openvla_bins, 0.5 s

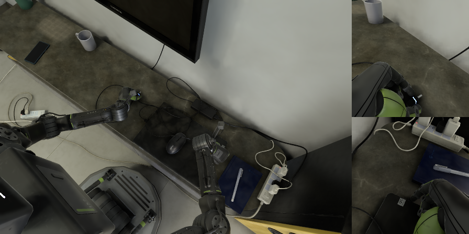R 195 147 1025, 0 -3 100, 80 60 1, 50, tips 15 2 124, 15 91 125, 6 44 74, -10 40 66, -22 39 60. L -202 -120 1145, 51 -6 86, 60 74 -30, 8, tips 15 -30 125, 15 -63 126, 6 -43 74, -10 -40 66, -22 -39 60. Camera 1029, 0 -38 -93

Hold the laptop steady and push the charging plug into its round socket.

124 126 131 130 128 128 133 128 128 128 128 128 128 128 128 128 128 128 128 128 128 128 128 129 129 128 128 128 0 128 123 128 129 133 128 128 128 128 128 128 128 128 128 128
